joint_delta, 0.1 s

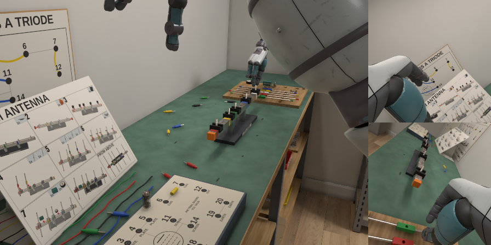R joints 95 67 -94 73 133 -63 -87, 691 -497 93, 2 6 -100, 24 97 6, 3, tips 21 42 153, 24 75 155, 9 55 93. L joints 34 58 28 115 69 -78 1, 625 548 453, 42 -7 -91, -89 16 -42, 119, tips 21 14 152, 30 -130 154, 6 -130 154. Torso joints 507. Base. Camera 286 1056 498, 42 -83 -37, -89 -45 0

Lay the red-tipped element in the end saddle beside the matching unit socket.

R504463489424509419404500t500500500i500500500m500500500 L498499501500500500499500t500500500
